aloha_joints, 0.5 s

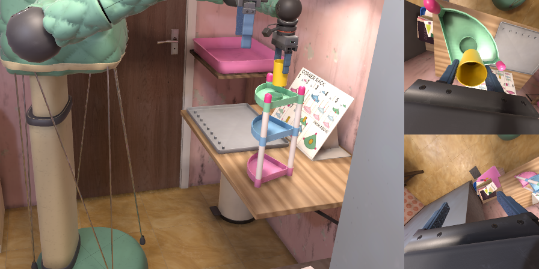R joints -59 85 86 103 93 -116 8, 523 -764 1462, 0 0 -100, 0 100 0, 110. L joints 82 12 -84 91 -98 94 -86, 748 -173 1217, 0 0 -100, -27 96 0, 57. Torso joints 915. Base. Camera 382 -1832 1712, 5 91 -42, 100 -3 5
[1.437, 0.204, -1.466, 1.589, -1.707, 1.644, -1.495, 0.52, -1.034, 1.484, 1.495, 1.792, 1.624, -2.023, 0.147, 1.00, 0.915, 0.000, 0.000, 0.000]

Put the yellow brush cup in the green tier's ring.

[1.419, 0.177, -1.478, 1.597, -1.720, 1.628, -1.458, 0.49, -1.034, 1.484, 1.495, 1.792, 1.625, -2.023, 0.148, 1.00, 0.915, 0.000, 0.000, 0.000]
